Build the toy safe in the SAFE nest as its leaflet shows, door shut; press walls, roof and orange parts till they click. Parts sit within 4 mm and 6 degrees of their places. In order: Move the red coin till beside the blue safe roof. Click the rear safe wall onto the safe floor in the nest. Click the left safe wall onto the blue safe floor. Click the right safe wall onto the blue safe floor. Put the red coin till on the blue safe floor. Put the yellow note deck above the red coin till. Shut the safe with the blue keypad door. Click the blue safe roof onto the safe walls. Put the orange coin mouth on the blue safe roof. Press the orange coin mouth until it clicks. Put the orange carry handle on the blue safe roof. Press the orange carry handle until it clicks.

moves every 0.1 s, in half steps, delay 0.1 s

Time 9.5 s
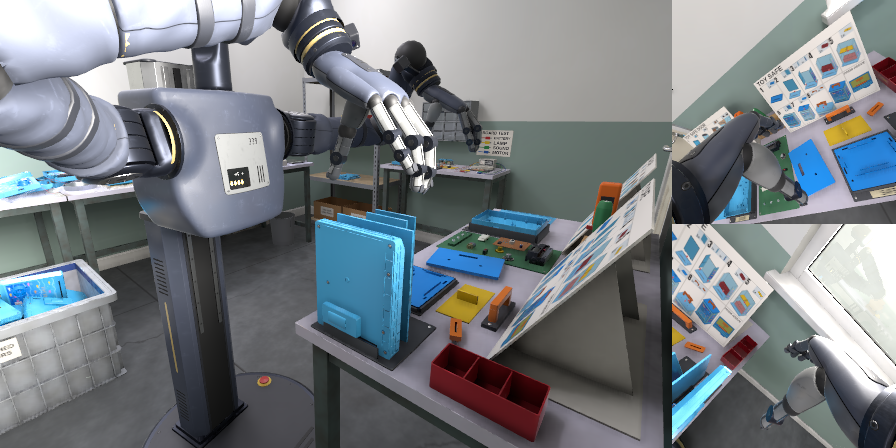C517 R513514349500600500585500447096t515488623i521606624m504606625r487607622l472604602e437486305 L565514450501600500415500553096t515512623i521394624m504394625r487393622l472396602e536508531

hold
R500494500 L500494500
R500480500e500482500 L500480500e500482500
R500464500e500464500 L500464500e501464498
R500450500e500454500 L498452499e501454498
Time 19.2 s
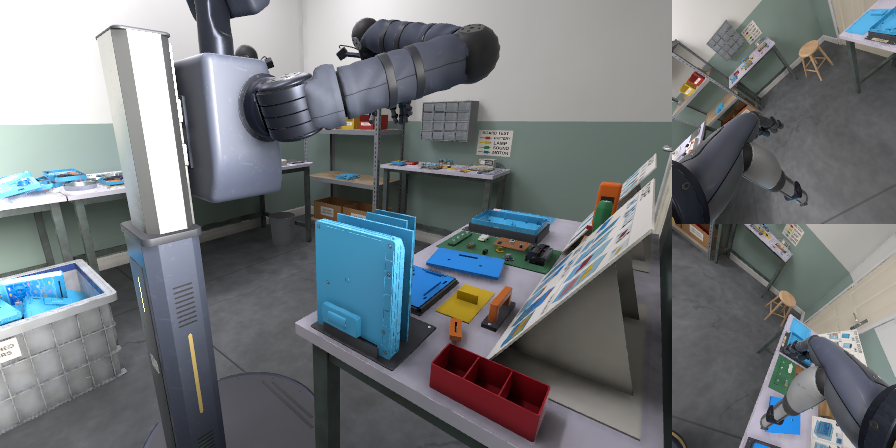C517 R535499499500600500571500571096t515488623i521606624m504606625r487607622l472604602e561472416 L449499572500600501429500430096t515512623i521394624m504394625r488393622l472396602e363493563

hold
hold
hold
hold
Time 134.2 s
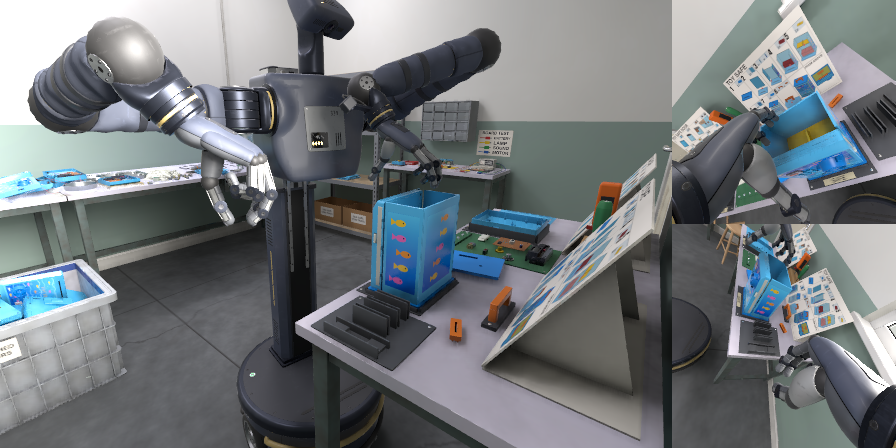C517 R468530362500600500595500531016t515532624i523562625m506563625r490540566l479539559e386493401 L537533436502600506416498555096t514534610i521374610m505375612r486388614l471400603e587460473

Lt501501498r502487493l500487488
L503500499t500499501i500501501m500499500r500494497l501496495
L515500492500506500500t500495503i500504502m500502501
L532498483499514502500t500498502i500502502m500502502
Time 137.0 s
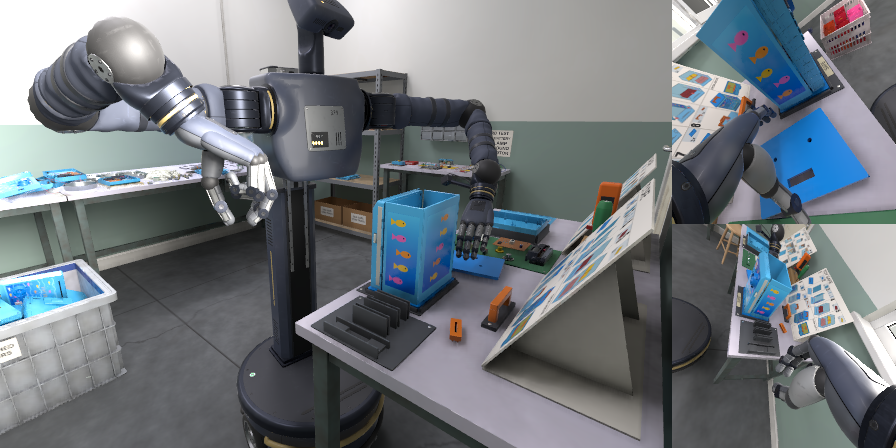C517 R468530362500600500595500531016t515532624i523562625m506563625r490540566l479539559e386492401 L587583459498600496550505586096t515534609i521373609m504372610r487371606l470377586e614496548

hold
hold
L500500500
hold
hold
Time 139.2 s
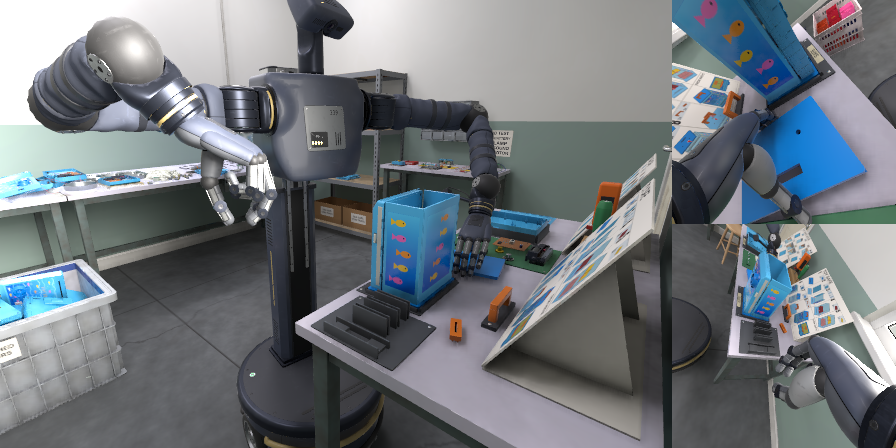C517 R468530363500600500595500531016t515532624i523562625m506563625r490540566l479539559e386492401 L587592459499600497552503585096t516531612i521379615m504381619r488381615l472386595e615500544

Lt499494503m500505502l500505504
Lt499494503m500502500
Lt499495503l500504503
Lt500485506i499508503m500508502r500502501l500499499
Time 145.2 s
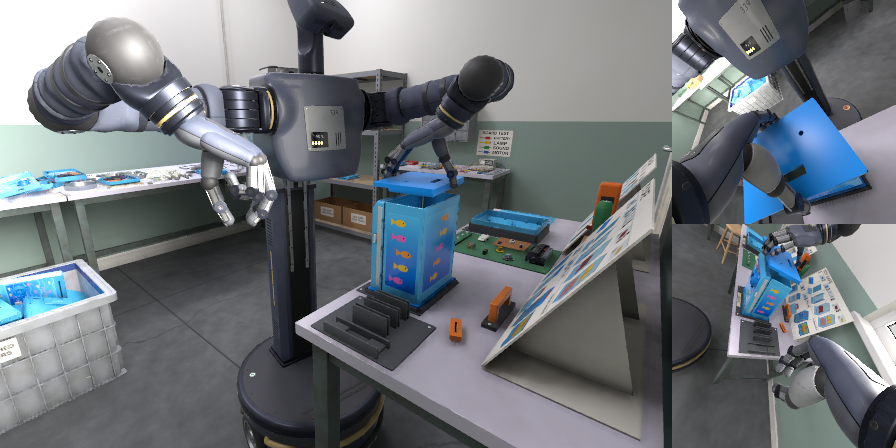C517 R468530362500600500595500531016t515532624i523562625m506563625r490540566l479539559e386492401 L546531428502600503580500440096t516521619i521384617m504383620r488382615l471394601e598478477

L498506499500506500500e495502493
hold
hold
hold
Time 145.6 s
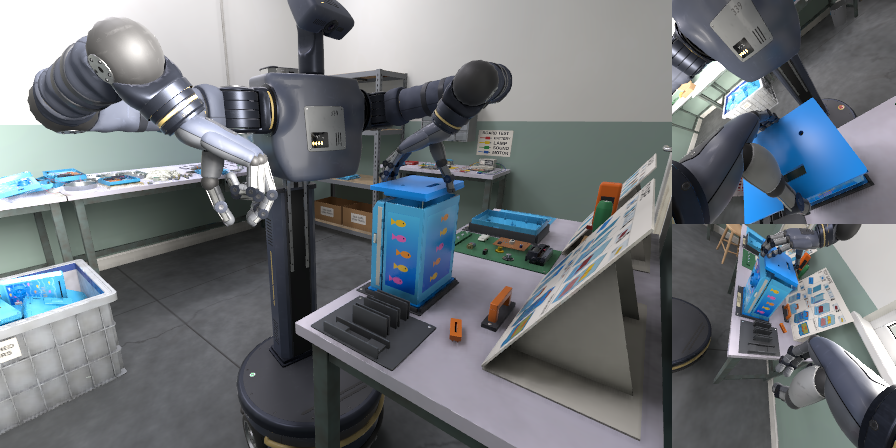C517 R468530362500600500595500531016t515532624i523562625m506563625r490540566l479539559e386493401 L545533428503600503576500435096t516521619i521384617m504383620r488382615l471394601e597479476

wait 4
L501500503
hold
hold
hold
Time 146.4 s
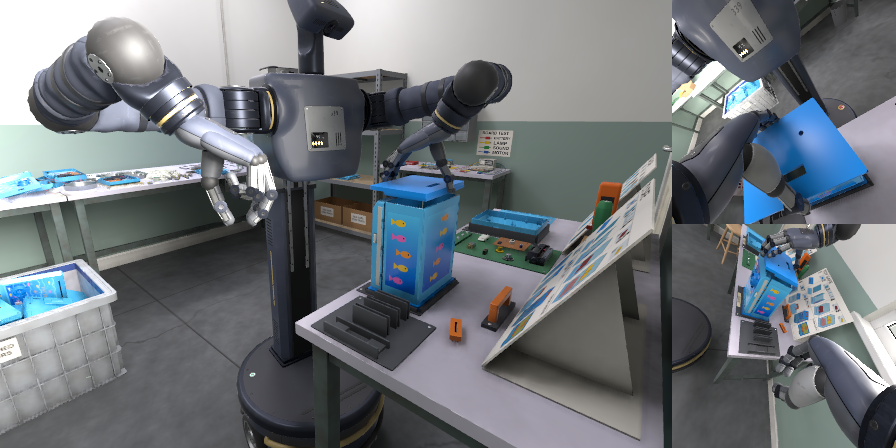C517 R468530362500600500595500531016t515532624i523562625m506563625r490540566l479539559e386493401 L545533428503600502576500435096t516521619i521384617m504383620r488382615l471394601e597479476

L500506500
L501512498502502501500
L501516498
L501512498
L500506500
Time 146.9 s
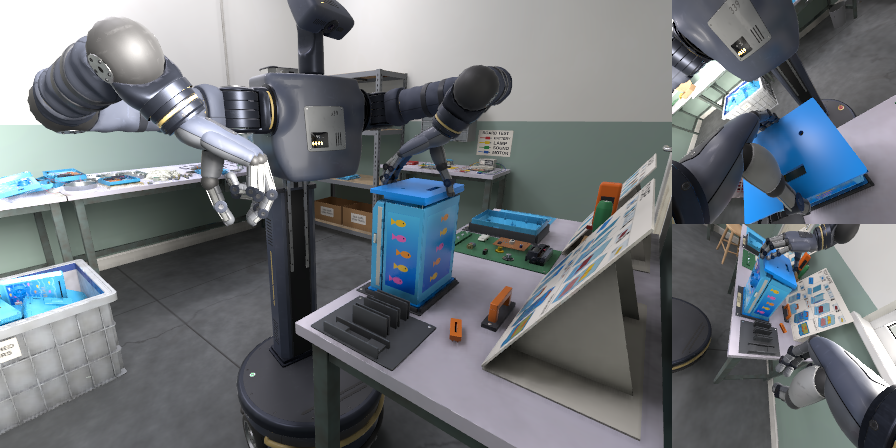C517 R468530362500600500595500531016t515532624i523562625m506563625r490540566l479539559e386493401 L545535428502600503576501435096t516521619i521384617m504383620r488382615l471394601e597481475

L500502500
hold
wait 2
L500500500498500499500
hold
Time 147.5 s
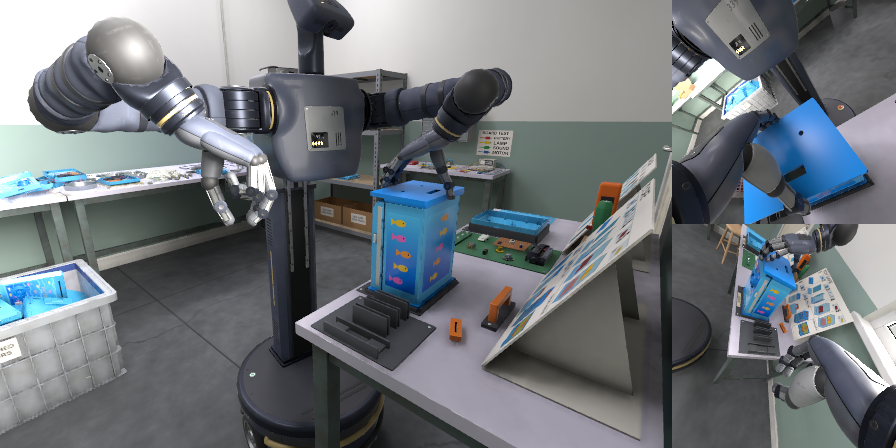C517 R468530362500600500595500531016t515532624i523562625m506563625r490540566l479539559e386493401 L545536427502600503576500435096t516521619i521384617m504383620r488382615l471394601e597481475

L499502502
L499506502
L500508500
L502506501
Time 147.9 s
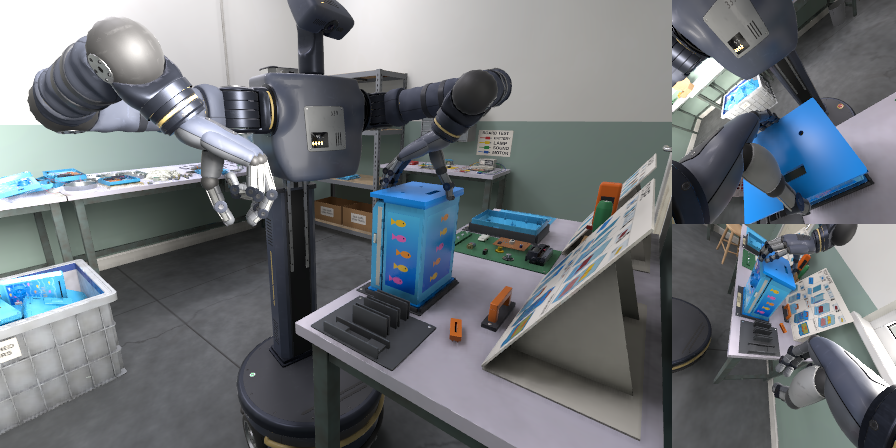C517 R468530362500600500595500531016t515532624i523562625m506563625r490540566l479539559e386493401 L545537428503600502576500435096t516521619i521384617m504383620r488382615l471394601e597481475

hold
L500500500
hold
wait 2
L500508500
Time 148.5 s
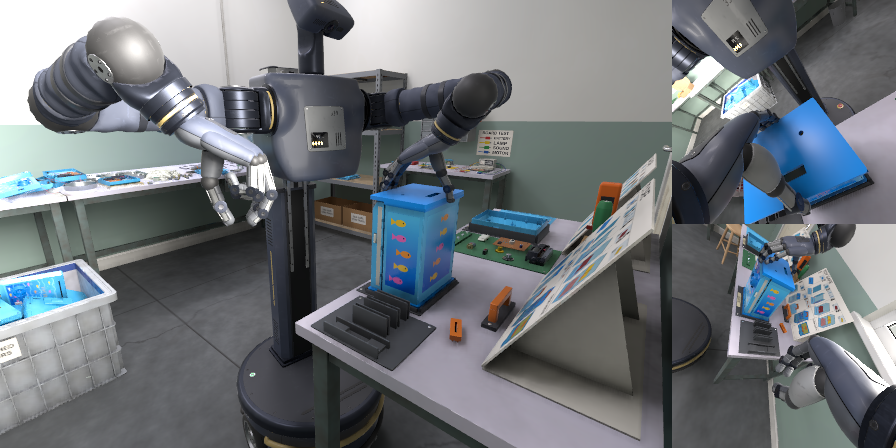C517 R468530362500600500595500531016t515532624i523562625m506563625r490540566l479539559e386493401 L545538427503600503576500435096t516521619i521384617m504383620r488382615l471394601e597482475

L500518500
L502524501
L502530501500500500500e502510501
L502530501500500500500e502508501
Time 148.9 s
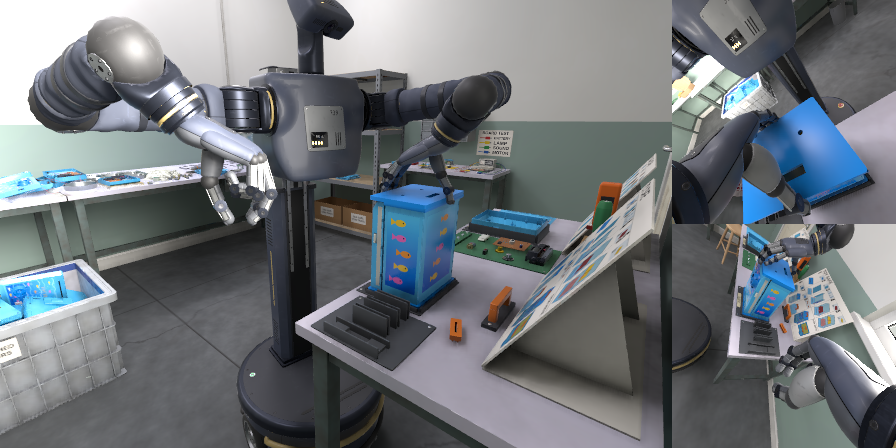C517 R468530363500600500595500531016t515532624i523562625m506563625r490540566l479539559e386492401 L545539427502600502576500435096t516522618i521383617m504384620r488382615l471394601e597483475

L502526501
L500516500
L500508500
L500508500
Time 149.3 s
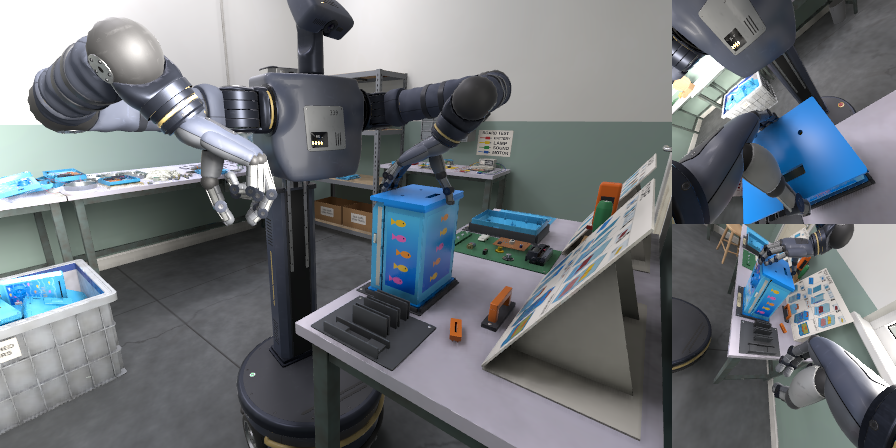C517 R468530363500600500595500531016t515532624i523562625m506563625r490540566l479539559e386492401 L545539428502600502576499435096t516522618i521383617m505384620r488382615l471394601e597482475

hold
hold
R523512503t500491500i500509500m500509500 Lt499478506i500511504m500510502r500503501
R547528509500498500500t500482500i500518500m500517500 L500508500t501500500i500500501m500500501r501500500
R570542512500488500500t500476500i500524500m500523500 L501496498t500501499i500499499m500499499r500498499l500499499
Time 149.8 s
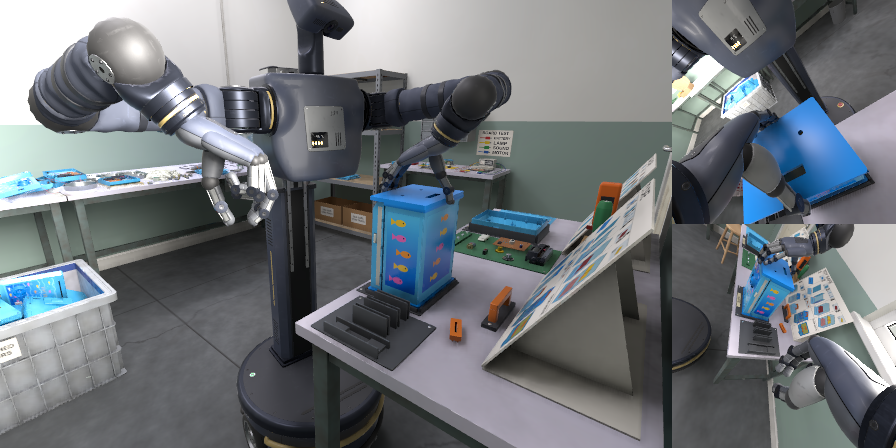C517 R471532363500600500595500532026t515527624i523567625m506568626r490540566l479539559e388493400 L545539428503600502576499435096t517522618i521383617m504383620r488382614l471394601e597482475

R583548515500476500500t500480500i500519500m500519500 L502480501t498502498i500498498m500498498r500497498l500497498
R590552518500468500500e572506450 L504464502t499503498i500497497m500497497r500496497l500495497
R591554521500466500500 L506460506500498500500t500507495i500492494m500493494r500492494l500489491
R592552519498466499500t500499500 L511474513500490500500t499507494i500493494m500492493l499487488
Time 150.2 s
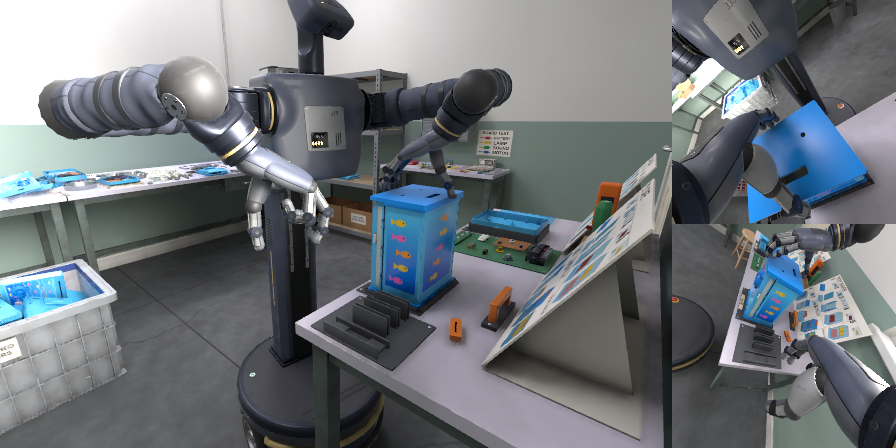C517 R486541366500600500589500545070t515504624i523589625m506589626r490540566l479539559e399495392 L546535428502600502576500435096t516525616i521380615m504380618r488379612l471390599e597481476

R592554519500464500500 L519488519500480500500t499505496i500497498m500495495r500497498l499490490e524488535
R592552519500464500500 L526496523500472500500t499502498e531490548
R593552522500466500500 L529496527499466502500e535494557
R591552521498468499500 L529496527499462502500
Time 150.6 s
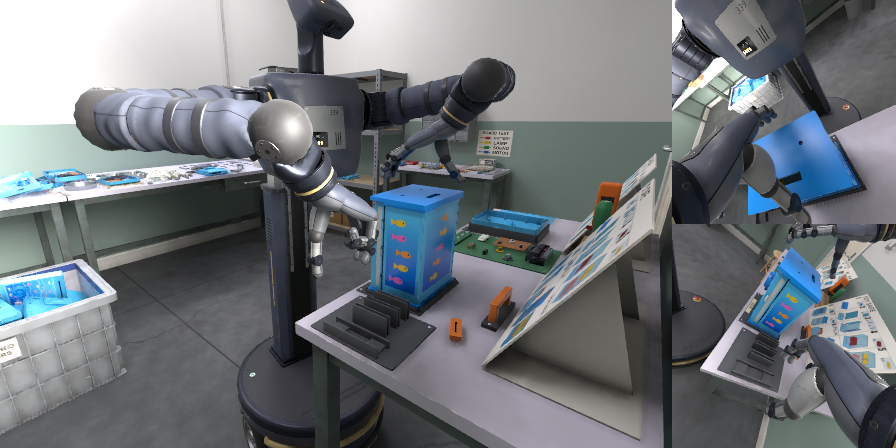C517 R505552370500600500574500567072t515503624i523590625m506590626r490540566l479539559e419499384 L549531431502600502584499445096t515532611i521374610m504373612r488373608l470378587e602478482

R591552521498468499500 L529496527500462500500
R591552521498468499500e612528498 L529498527500462500500
R591552521500468500500e619522507 L529496527500462500500
R591552521500468500500e624526518 L528494524500462500500
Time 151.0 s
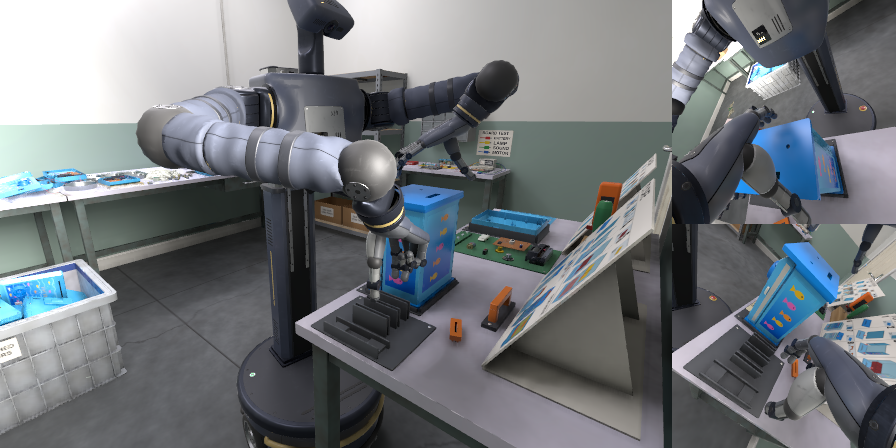C517 R525563375500600500556500583072t515503624i523590625m506590626r490540566l479539559e442505381 L555531437501600502596499470096t515532610i521374611m504373611r488373608l470378587e609478496

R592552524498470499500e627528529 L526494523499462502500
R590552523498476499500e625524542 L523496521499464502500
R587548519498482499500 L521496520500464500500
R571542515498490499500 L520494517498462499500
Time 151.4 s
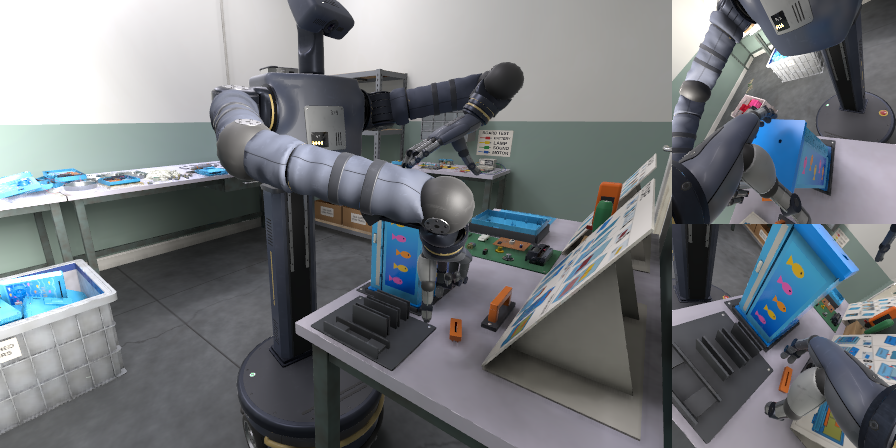C517 R544575379500600500537500593072t515503624i523590625m506590626r490540566l479539559e470511387 L561530442500600502600500498096t515532610i521374611m504373611r488373608l470378587e613478509

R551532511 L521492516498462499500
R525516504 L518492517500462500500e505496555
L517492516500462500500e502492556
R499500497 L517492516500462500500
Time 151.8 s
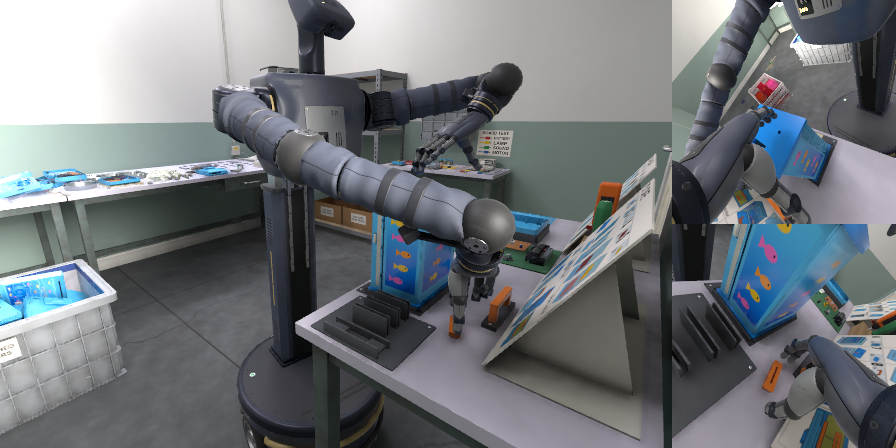C517 R556582382500600500533500594072t515503624i523590625m506590626r490540566l479539559e487514398 L565528445500600502597500526096t515532610i521374611m504373611r488373608l470378587e615477521

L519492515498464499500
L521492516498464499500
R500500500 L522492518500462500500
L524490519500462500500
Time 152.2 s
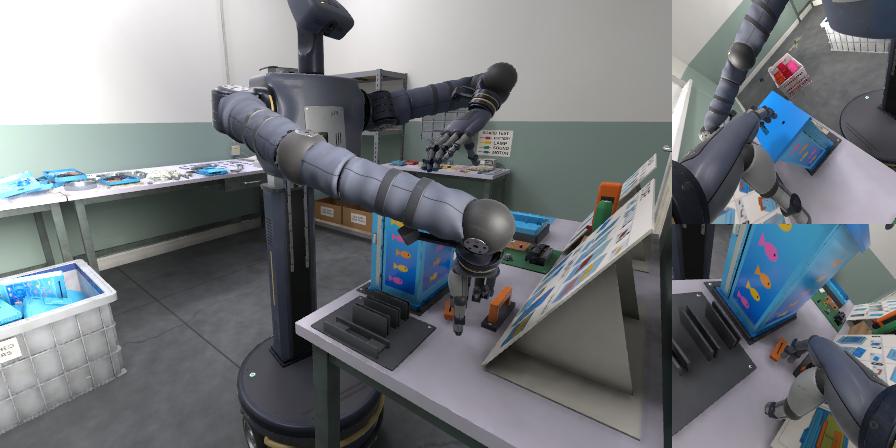C517 R556582382500600500533500594072t515503624i523590625m506590626r490540566l479539559e487514398 L569527448500600501586500551096t515532610i521374611m504373611r488373608l470378587e615477533

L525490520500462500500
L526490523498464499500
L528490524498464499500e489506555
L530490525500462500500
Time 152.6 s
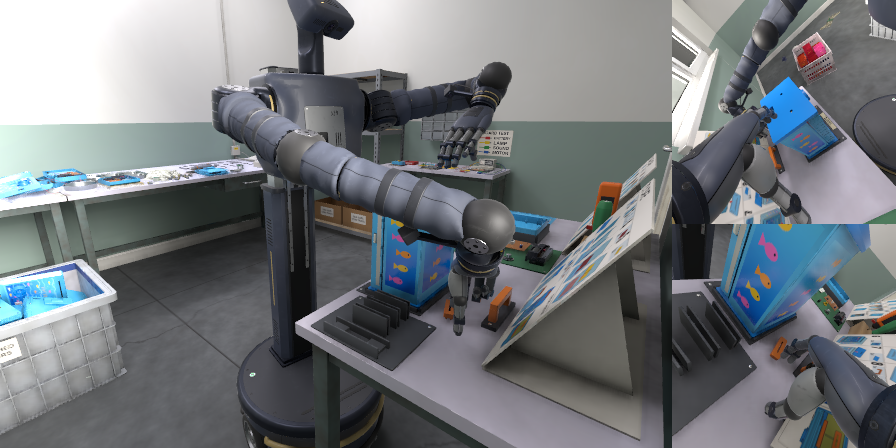C517 R556582382500600500533500594072t515503624i523590625m506590626r490540566l479539559e487514397 L575525453500600500568500573096t515532610i521374611m504373611r488373608l470378587e613479545

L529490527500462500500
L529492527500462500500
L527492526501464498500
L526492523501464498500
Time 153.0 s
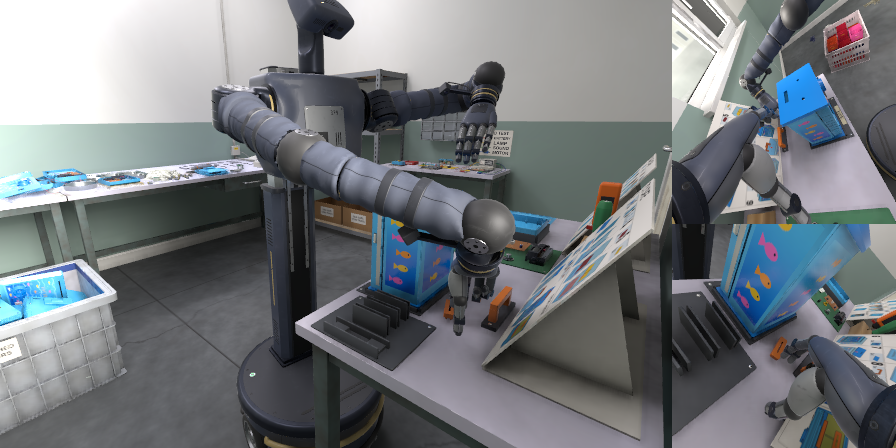C517 R556582382500600500533500594072t515503624i523590625m506590626r490540566l479539559e487514397 L582522459499600500542501591096t515532610i521374611m504373611r488373608l470378587e610484558

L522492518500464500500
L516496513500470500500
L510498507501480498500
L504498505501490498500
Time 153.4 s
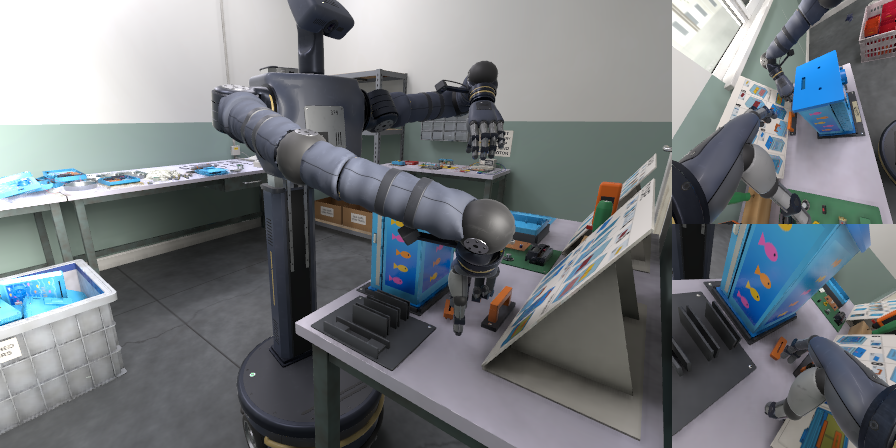C517 R556582382500600500533500594072t515503624i523590625m506590626r490540566l479539559e487514397 L586521462500600500521501598096t515532610i521374611m504373611r488373608l470378587e608486563

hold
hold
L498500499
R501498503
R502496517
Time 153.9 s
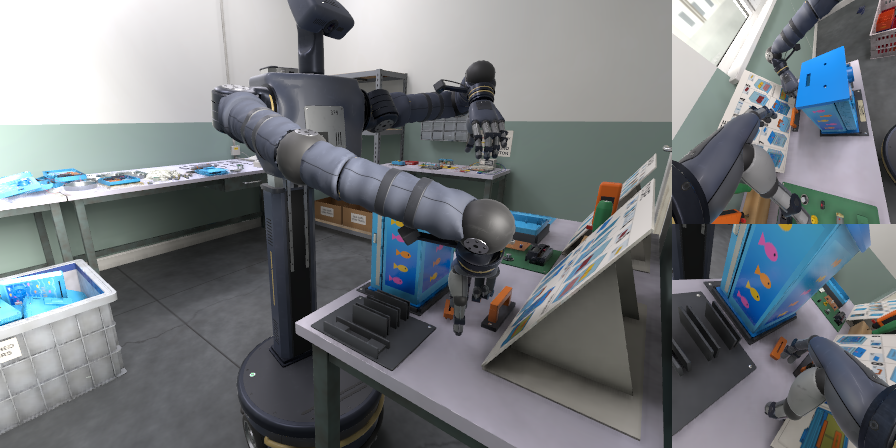C517 R556582382500600500533500594072t515503624i523590625m506590626r490540566l479539559e487514397 L586521463500600500517500599096t515532610i521374611m504373611r488373608l470378587e608487563

R506492535500502500500
R508494558500506500500
R509498573500506500500
R507504567502506501500
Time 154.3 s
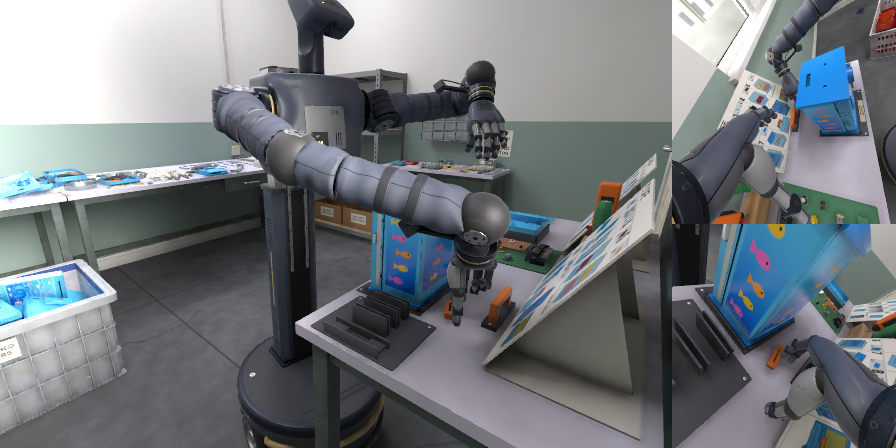C517 R557581389500600499535501594072t515503624i523590625m506590626r490540566l479539559e482514394 L586521463500600500517500599096t515532610i521374611m504373611r488373608l470378587e608486563

R508506549
R505504525501502498500
hold
R498500499
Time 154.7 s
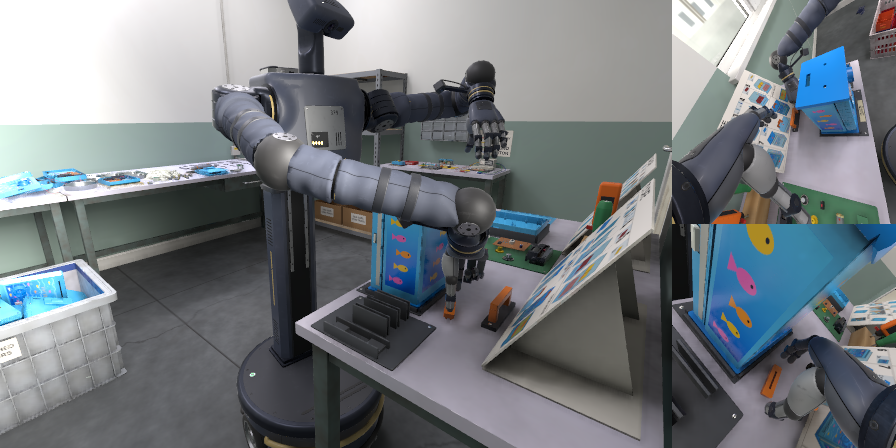C517 R558581400500600500537500593072t515503624i523590625m506590626r490540566l479539559e478516393 L586521463500600500517500599096t515532610i521374611m504373611r488373608l470378587e608486563

hold
hold
hold
R500518500e507502504
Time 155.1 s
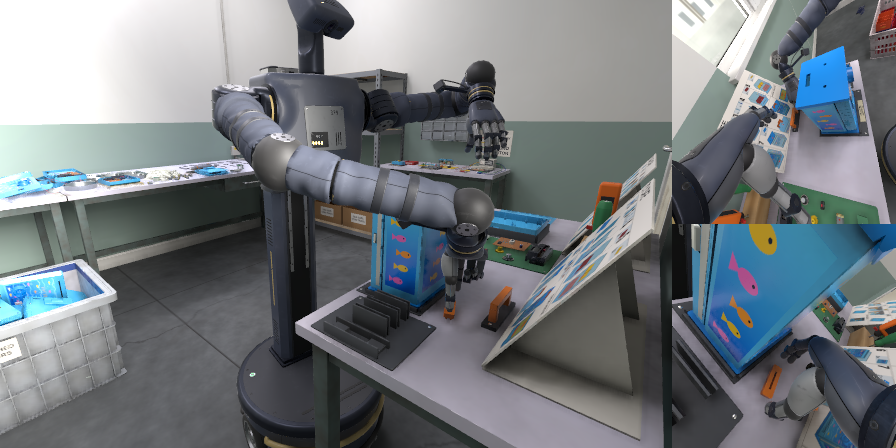C517 R558581400500600500538500593072t515503624i523590625m506590626r490540566l479539559e478516392 L586521463500600500517500599096t515532610i521374611m504373611r488373608l470378587e608486563

R500534500
R500534500
R500526500
hold
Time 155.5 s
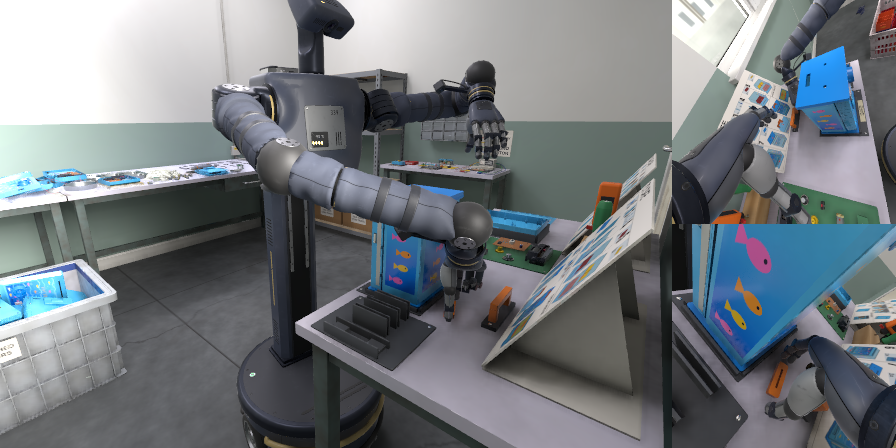C517 R558587400500600500537500593072t515503624i523590625m506590626r490540566l479539559e479518394 L586521463500600500517500599096t515532610i521374611m504373611r488373608l470378587e608486563

hold
R500500500
hold
Rt500505500i500496500m500496500
Rt500506500i500495500m500495500
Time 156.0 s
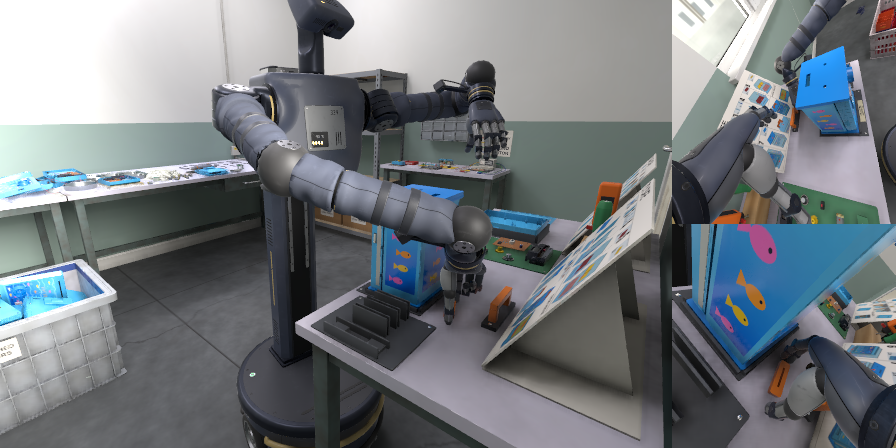C517 R558588400500600500537500593070t515504624i523589625m506590626r490540566l479539559e480519394 L586521463500600500517500599096t515532610i521374611m504373611r488373608l470378587e608486563

Ri500495500m500495500
Rt500505500i500495500m500495500
Rt500505500i500495500m500495500
Rt500505500i500495500m500495500
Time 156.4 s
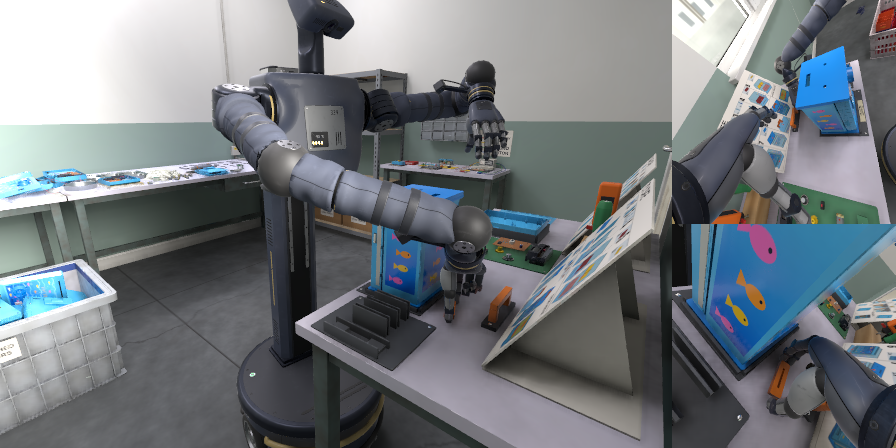C517 R558588400500600500537500593058t515511624i523583625m506583626r490540566l479539559e480519394 L586521463500600500517500599096t515532610i521374611m504373611r488373608l470378587e608486563

Rt500499500i500495500m500495500
Rt500508500i500497500m500496499
Rt501518498i500494499m500494498r500500497l500500497
Rt502526496i499491499m500491498l501500497
R500498500i499490499m500490498r500500497
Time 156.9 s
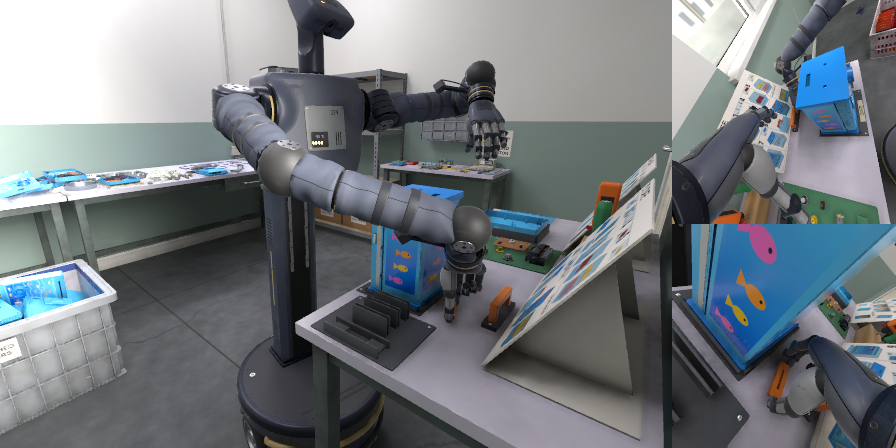C517 R558588400500600500537500593053t515513624i524581625m506581625r490540564l479539558e480519394 L586521463500600500517500599096t515532610i521374611m504373611r488373608l470378587e608486563

R500488500t501524496i499487499m500487498r500500497l501501498
R500476500m500487497l500500498
R500456500500502500500r500500497l500500498
R503438499500504500500r500500497l500500498
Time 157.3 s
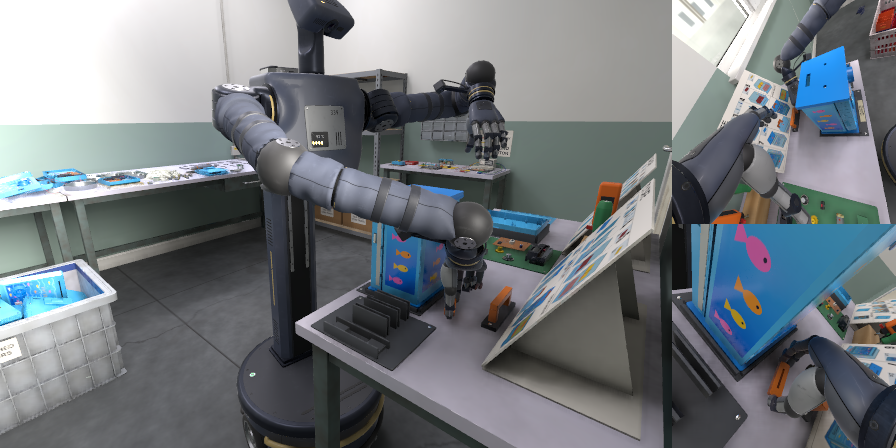C517 R558586400500600500537500593052t515513624i524580626m506581626r490540561l479540555e479518394 L586521463500600500517500599096t515532610i521374611m504373611r488373608l470378587e608486563

R507416499500508500500e492456480
R513404500500508500500r500501498l500501498e495446484
R518396500500508500500e504444488
R520396501502510501500e506446494
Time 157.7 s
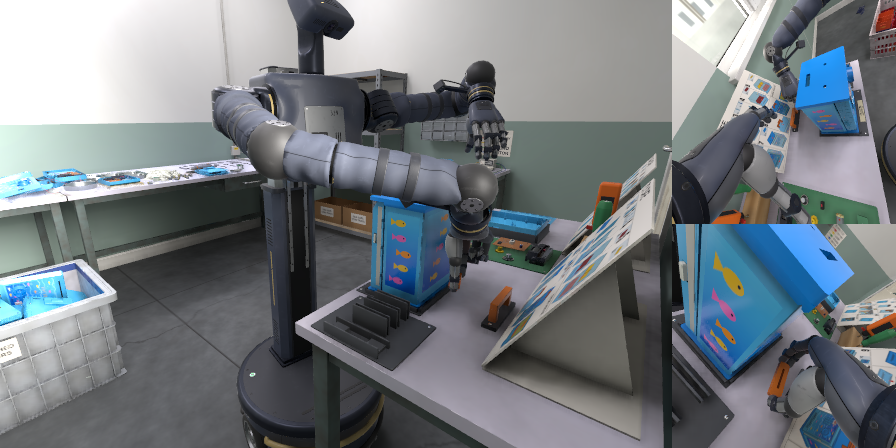C517 R560570400501600499542500591052t515513624i524580626m506581625r490540558l479540553e477509390 L586521463500600500517500599096t515532610i521374611m504373611r488373608l470378587e608487563

R518396505502512501500r499501499l500501499e503444495
R513396509500512500500
R504398518500512500500
R495404527500512500500r500501499
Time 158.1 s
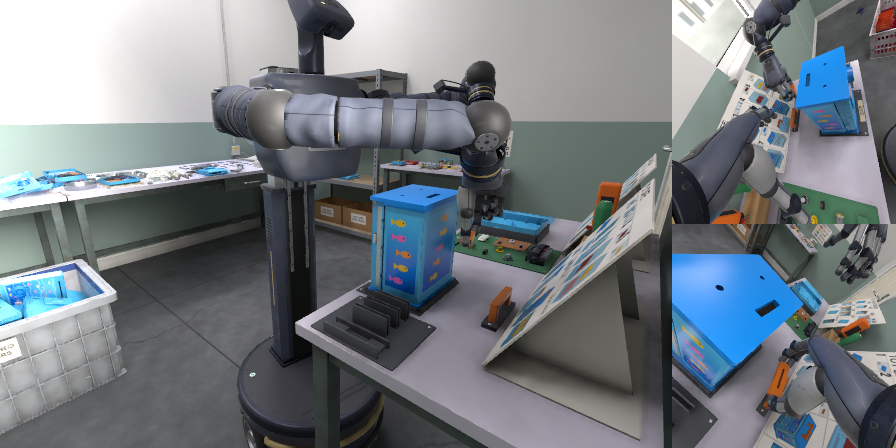C517 R564547401500600500549500587052t515513624i524580626m506581625r490541557l478541551e477497389 L586521463500600500517500599096t515532610i521374611m504373611r488373608l470378587e608487563

R482420538500514500500e466456487
R469438549500516500500e457458484
R456464561500516500500e446466483
R453486568500516500500e445478484
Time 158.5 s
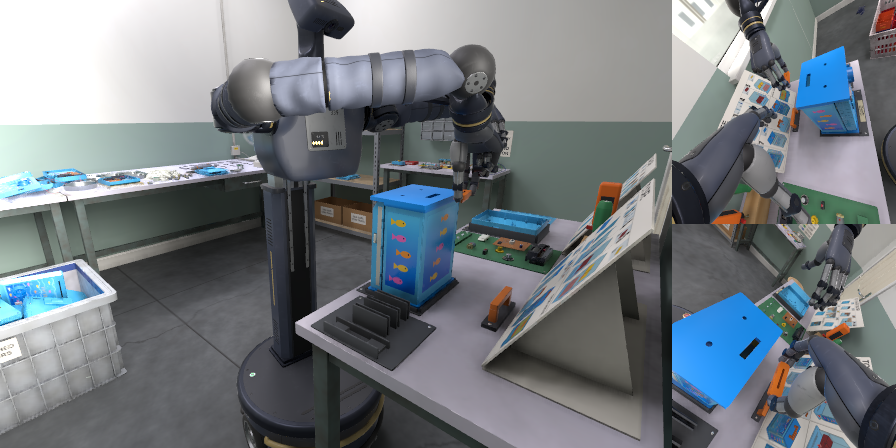C517 R560530408500600499557501582052t515513624i524580626m506581625r490542556l478542551e471488386 L586521463500600500517500599096t515532610i521374611m504373611r488373608l470378587e608486563

R459504560503514499500e456488488
R472514544503512499500e468494492
R486510522e484500496
hold
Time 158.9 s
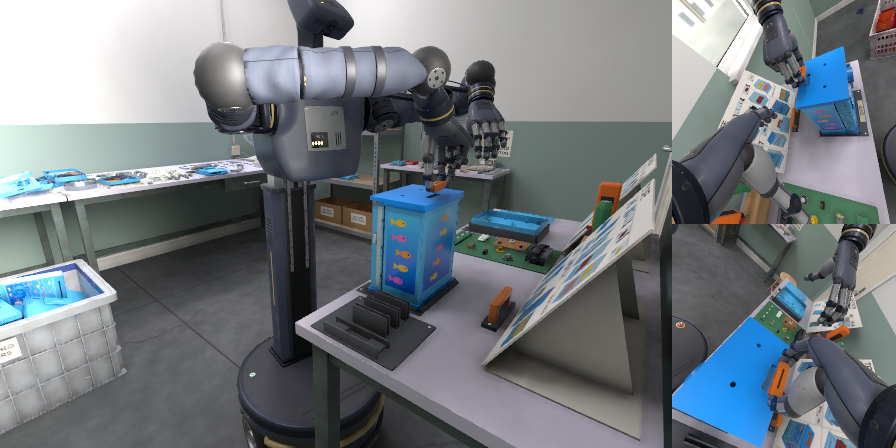C517 R552530421501600499566500575052t515513624i524580626m506581625r490542556l478542551e461484383 L586521463500600500517500599096t515532610i521374611m504373611r488373608l470378587e608487563

Rt502525495r500501500
hold
Rl501498502
hold
Rt502524496
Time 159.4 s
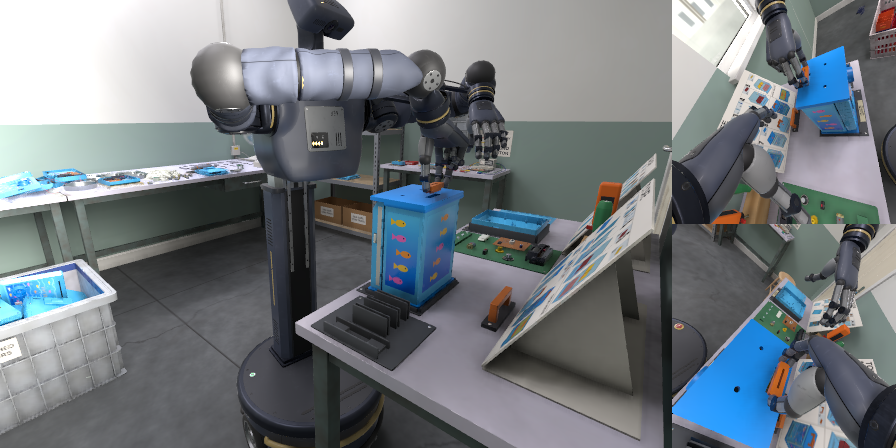C517 R551530422501600500566500575052t515513624i524580626m506581625r490543556l479540552e461484383 L586521463500600500517500599096t515532610i521374611m504373611r488373608l470378587e608487563

Rl501499501
Rl501499501
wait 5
R499508502501502503500
R501512503
R502510501501502503500
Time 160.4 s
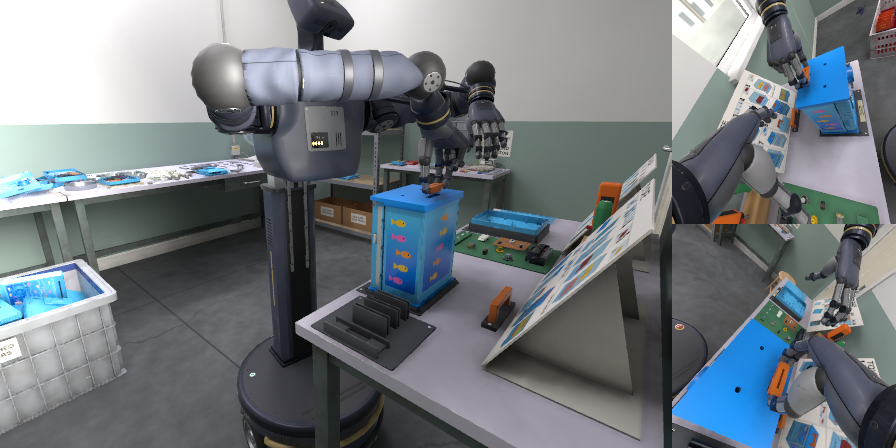C517 R551531422499600500567500574052t516513624i524580626m506580625r490543557l479539553e461485383 L586521463500600500517500599096t515532610i521374611m504373611r488373608l470378587e608487563

hold
hold
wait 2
R500502500
R502504501
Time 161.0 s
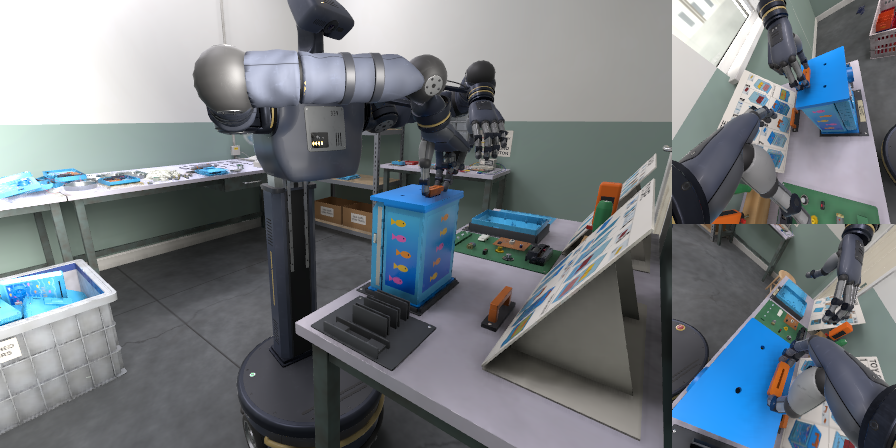C517 R552532422499600500567501574052t516513624i524580626m506580625r490543557l479539553e462485383 L586521463500600500517500599096t515532610i521374611m504373611r488373608l470378587e608487563

R500506500
R500504500
hold
hold
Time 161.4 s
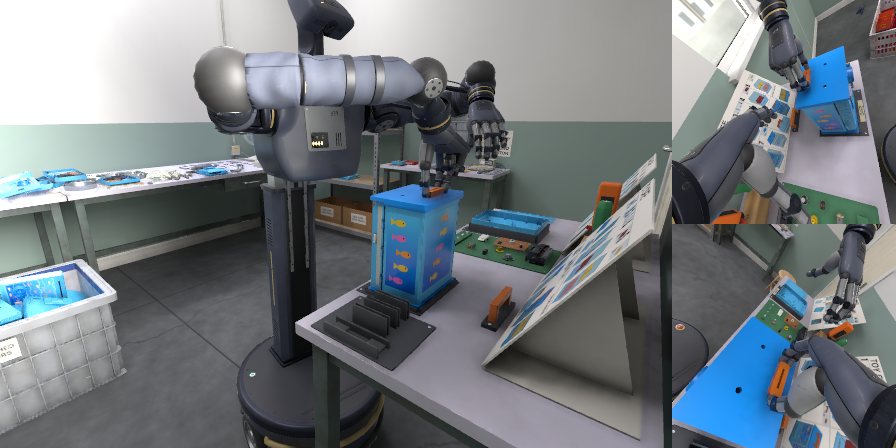C517 R552533422499600500567501574053t516513624i524580626m506581625r490543557l479539553e462486383 L586521463500600500517500599096t515532610i521374611m504373611r488373608l470378587e608487563

hold
Rt501512499i499494500m500494499
Rt499500500i500499500m500499500
Rt500499500i500502500m500502500
Rt500498500i500503500m500503500
Rt500497500i500504500m500504500
Rt500493500i500507500m500507500r500499502l500500502
Rt500493500i500507500m500507500r500498504
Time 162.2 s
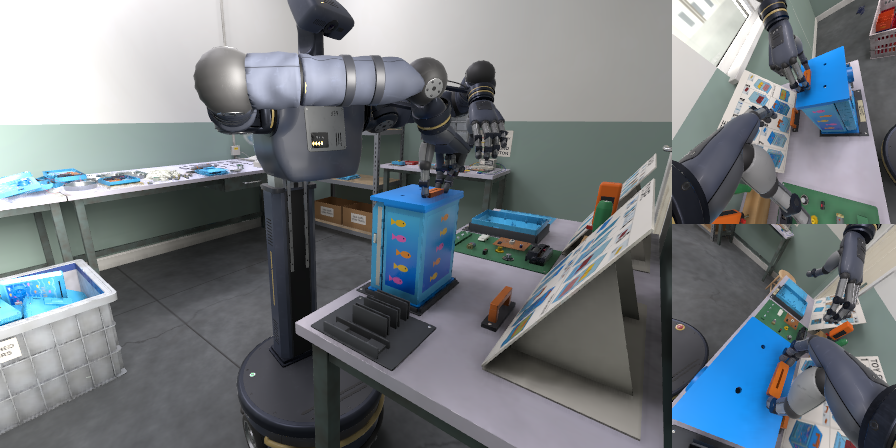C517 R552533422499600500567501574059t516510624i524584626m507584625r490543557l479539553e462486383 L586521463500600500517500599096t515532610i521374611m504373611r488373608l470378587e608487563

Rm500504500r500499504l500501504
Rr500500504l500500503
Rr500500504l500500503
Rr500500502
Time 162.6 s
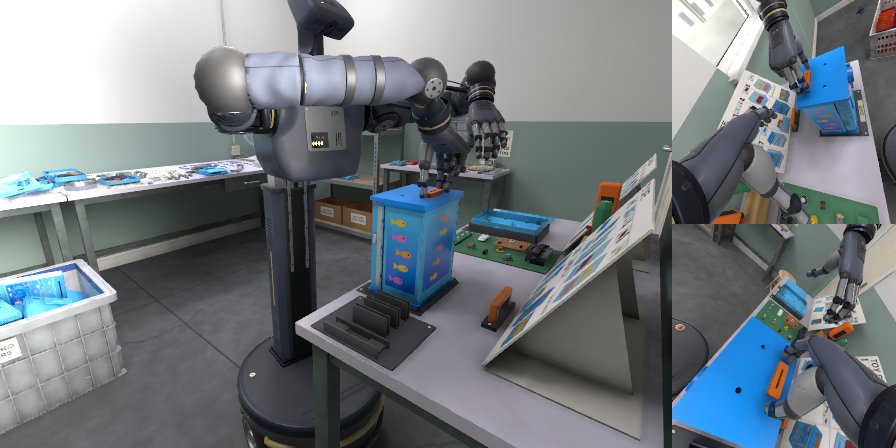C517 R552533422499600500567501574073t515503624i524591626m507590625r490542562l479539558e462486383 L586521463500600500517500599096t515532610i521374611m504373611r488373608l470378587e608487563

Rt500501500r500500502
hold
hold
R499494502r500499501
R503478504l500500501
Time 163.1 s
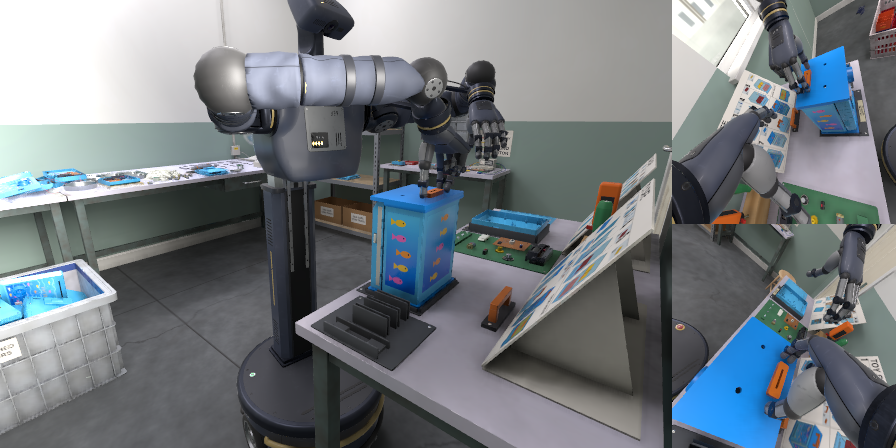C517 R552533422499600500567501574072t515503624i524591626m507590625r490541565l478539559e462486383 L586521463500600500517500599096t515532610i521374611m504373611r488373608l470378587e608487563

R513474514501500498500r500499501
R527484530499500497500
R532500537
R529506531
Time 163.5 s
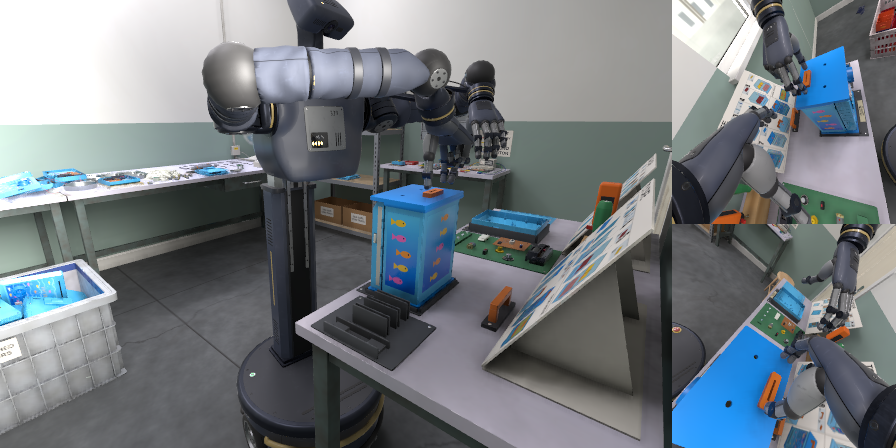C517 R556529426500600500567500574072t515503624i524591626m507590625r490540566l478539560e465484384 L586521463500600500517500599096t515532610i521374611m504373611r488373608l470378587e608487563

R519512519
R507516508e510502503
R499516502
hold
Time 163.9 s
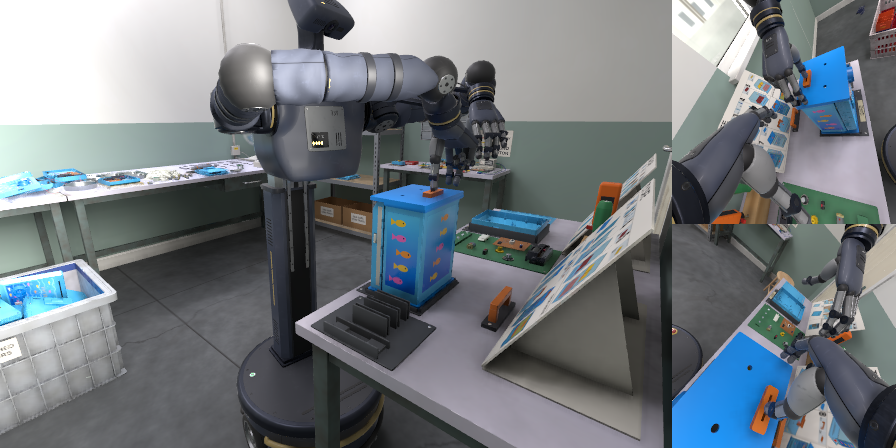C517 R559531430500600500567500574072t515503624i524591626m507590625r490540566l478539560e470484386 L586521463500600500517500599096t515532610i521374611m504373611r488373608l470378587e608487563

hold
hold
R499510497501500498500
hold
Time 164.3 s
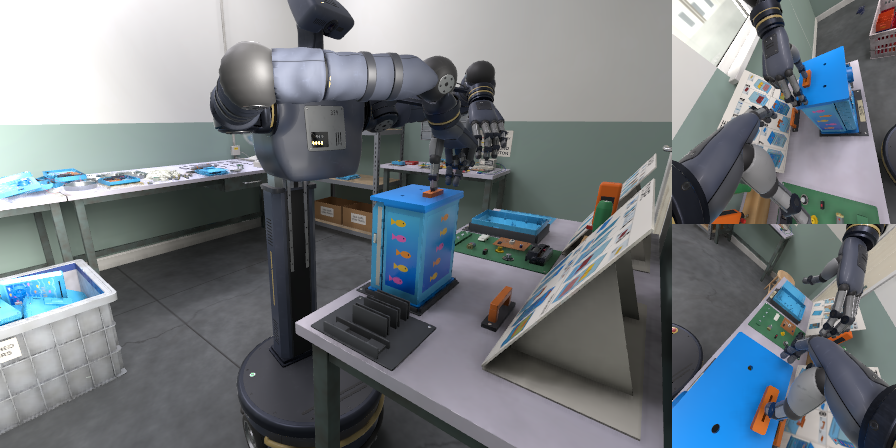C517 R559531430499600499567501574073t515503624i524591626m507590625r490540566l478539560e470484386 L586521463500600500517500599096t515532610i521374611m504373611r488373608l470378587e608486563

hold
R499516497
R499524497
hold
